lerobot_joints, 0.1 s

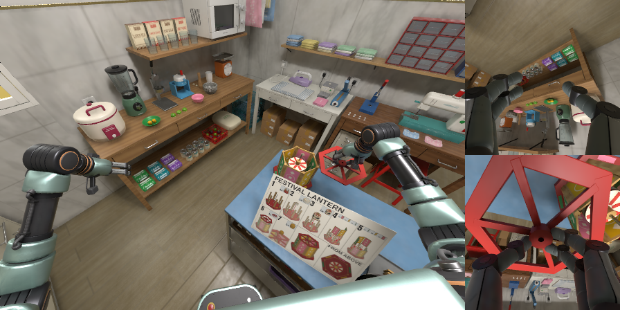R joints 15 55 88 45 -85 -62, 530 -571 257, 31 -17 -94, 51 86 1, 19, tips 0 -22 145, 12 18 146, -12 10 146. L joints 18 36 113 35 -97 -77, 563 369 316, 50 0 -87, 0 100 0, 56, tips 0 37 145, 12 -36 146, -12 -36 146. Torso joints 842. Base. Camera 133 -13 804, 68 -10 -73, -15 -99 0
{"right_j1.pos": 14.6, "right_j2.pos": 54.9, "right_j3.pos": 88.5, "right_j4.pos": 45.3, "right_j5.pos": -85.1, "right_j6.pos": -61.5, "right_grip.pos": 15, "right_thumb_x.pos": 0.0, "right_thumb_y.pos": -22.4, "right_thumb_z.pos": 144.8, "right_index_x.pos": 11.5, "right_index_y.pos": 18.4, "right_index_z.pos": 145.8, "right_middle_x.pos": -11.5, "right_middle_y.pos": 9.9, "right_middle_z.pos": 146.2, "left_j1.pos": 18.2, "left_j2.pos": 35.7, "left_j3.pos": 112.7, "left_j4.pos": 35.2, "left_j5.pos": -96.7, "left_j6.pos": -76.9, "left_grip.pos": 44, "left_thumb_x.pos": 0.0, "left_thumb_y.pos": 37.1, "left_thumb_z.pos": 145.3, "left_index_x.pos": 11.5, "left_index_y.pos": -35.7, "left_index_z.pos": 146.2, "left_middle_x.pos": -11.5, "left_middle_y.pos": -35.8, "left_middle_z.pos": 146.4, "t1.pos": 841.7, "forward.pos": 0.0, "left.pos": 0.0, "turn_left.pos": 0.0}

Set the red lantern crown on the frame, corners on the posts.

{"right_j1.pos": 23.1, "right_j2.pos": 45.0, "right_j3.pos": 87.0, "right_j4.pos": 36.1, "right_j5.pos": -91.6, "right_j6.pos": -64.7, "right_grip.pos": 4, "right_thumb_x.pos": 0.0, "right_thumb_y.pos": -6.8, "right_thumb_z.pos": 139.0, "right_index_x.pos": 11.5, "right_index_y.pos": 7.5, "right_index_z.pos": 141.8, "right_middle_x.pos": -11.5, "right_middle_y.pos": -4.0, "right_middle_z.pos": 140.0, "left_j1.pos": 18.1, "left_j2.pos": 35.8, "left_j3.pos": 112.7, "left_j4.pos": 35.3, "left_j5.pos": -96.6, "left_j6.pos": -76.9, "left_grip.pos": 44, "left_thumb_x.pos": 0.0, "left_thumb_y.pos": 37.2, "left_thumb_z.pos": 145.2, "left_index_x.pos": 11.5, "left_index_y.pos": -35.8, "left_index_z.pos": 146.0, "left_middle_x.pos": -11.5, "left_middle_y.pos": -35.9, "left_middle_z.pos": 146.3, "t1.pos": 841.8, "forward.pos": 0.0, "left.pos": 0.0, "turn_left.pos": 0.0}
